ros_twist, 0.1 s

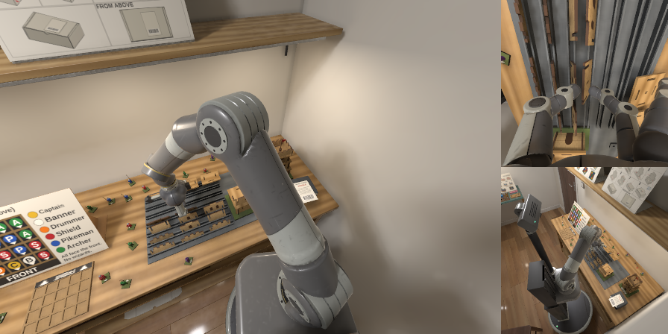R 419 418 912, 0 0 -100, 95 30 0, 14, tips 0 -20 176, 30 125 157, 0 18 178, -30 124 157. Base. Camera 17 151 1645, 64 -5 -77, -8 -100 0

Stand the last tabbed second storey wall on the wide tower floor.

twist: {linear: {x: 0.021, y: 0.009, z: -0.031}, angular: {x: 0.00, y: 0.00, z: 0.00}}
gripper: {position: 0.014}
thumb: {thumb_x: 0.000, thumb_y: 0.000, thumb_z: 0.000}
index: {index_x: 0.000, index_y: 0.000, index_z: 0.000}
middle: {middle_x: 0.000, middle_y: 0.000, middle_z: 0.000}
ring: {ring_x: 0.000, ring_y: 0.000, ring_z: 0.000}
cmd_vel: {linear: {x: 0.000, y: 0.000}, angular: {z: 0.00}}
